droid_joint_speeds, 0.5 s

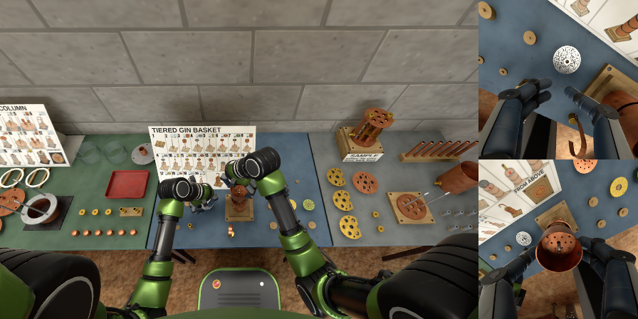R joints -27 0 120 23 -88 147, 421 1 200, -1 -2 -100, -41 -91 2, 59, tips 0 -38 145, 12 38 147, -12 38 146. L joints -5 -14 114 33 -79 120, 398 136 83, 0 2 -100, 43 -90 -2, 19, tips 0 18 146, 12 -18 147, -12 -18 147. Torso joints 741. Base. Head 0 58. Camera 101 1 912, 53 0 -85, 0 -100 0

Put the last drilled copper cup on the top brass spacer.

[0.00, -0.06, -0.13, 0.01, 0.17, -0.08, 0.65, 0.000, 0.000, 0.000, 0.000, 0.000, 0.000, 0.000, 0.000, 0.000, 0.00, 0.00, 0.00, 0.00, 0.00, 0.00, 0.85, 0.000, 0.000, 0.000, 0.000, 0.000, 0.000, 0.000, 0.000, 0.000, 0.000, 0.000, 0.000, 0.000, 0.00, 0.00]
